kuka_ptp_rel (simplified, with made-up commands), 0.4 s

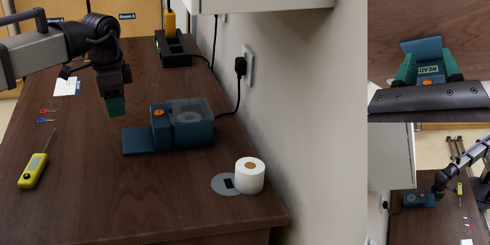R joints -39 134 100 -3 -86 39, 562 394 97, 9 0 -100, 1 100 0, 46. Torso joints 539. Camera 585 -468 564, 13 84 -52, 99 -16 -1

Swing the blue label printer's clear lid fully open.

PTP_REL {A1 3.69, A2 12.9, A3 13.8, A4 -5.33, A5 8.60, A6 -2.94}
